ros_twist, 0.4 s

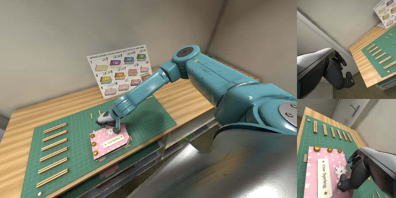R 448 -42 67, -4 8 -100, 80 60 1, 27, tips 16 18 107, 16 76 108, 6 43 74. L 362 417 406, 0 0 -100, -100 0 0, 13, tips 17 -27 107, 17 -67 108, 6 -44 74. Base. Head -37 47. Camera 122 -48 570, 54 -41 -73, -60 -80 0

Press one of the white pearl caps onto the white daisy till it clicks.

right_twist: {linear: {x: 0.130, y: 0.052, z: 0.029}, angular: {x: -0.13, y: -0.07, z: 0.43}}
right_gripper: {position: 0.009}
right_thumb: {thumb_x: 0.003, thumb_y: 0.018, thumb_z: 0.000}
right_index: {index_x: 0.005, index_y: -0.022, index_z: 0.000}
right_middle: {middle_x: 0.000, middle_y: 0.000, middle_z: 0.000}
left_twist: {linear: {x: 0.000, y: 0.000, z: 0.000}, angular: {x: 0.00, y: 0.00, z: 0.00}}
left_gripper: {position: 0.013}
left_thumb: {thumb_x: 0.000, thumb_y: 0.000, thumb_z: 0.000}
left_index: {index_x: 0.000, index_y: 0.000, index_z: 0.000}
left_middle: {middle_x: 0.000, middle_y: 0.000, middle_z: 0.000}
cmd_vel: {linear: {x: 0.000, y: 0.000}, angular: {z: 0.000}}
head: {pan: 0.00, tilt: 0.00}
